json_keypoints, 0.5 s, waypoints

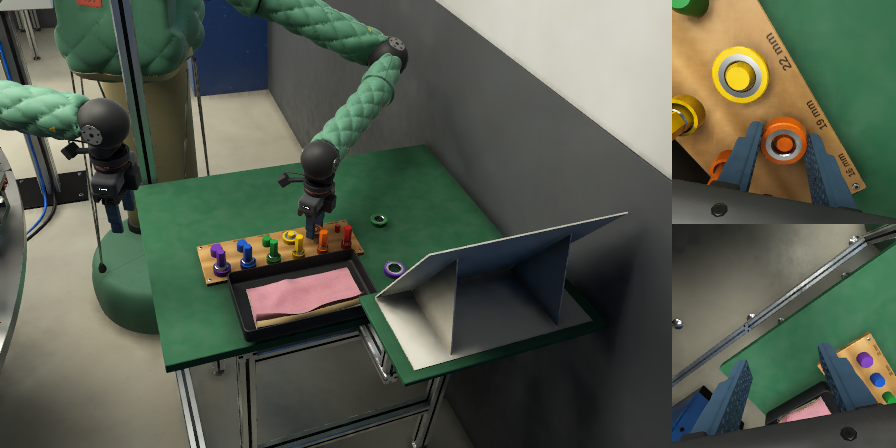R 776 136 1012, 0 0 -100, -99 12 0, 59. L 582 533 815, 0 -1 -100, -88 48 -1, 37. Base. Camera 1693 437 1771, -76 10 -64, 7 99 7
{"right": {"points": [775.7, 135.6, 1131.6, 815.3, 131.4, 1011.7, 736.5, 140.7, 1011.6]}, "left": {"points": [582.2, 534.1, 934.8, 557.2, 546.9, 814.7, 607.4, 519.3, 815.0]}, "base": [0.0, 0.0, 0.000]}

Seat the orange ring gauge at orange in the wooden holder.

{"right": {"points": [775.7, 135.4, 1131.7, 815.2, 131.2, 1011.8, 736.5, 140.5, 1011.7]}, "left": {"points": [582.1, 533.8, 924.9, 561.8, 544.0, 804.8, 602.8, 521.4, 805.0]}}
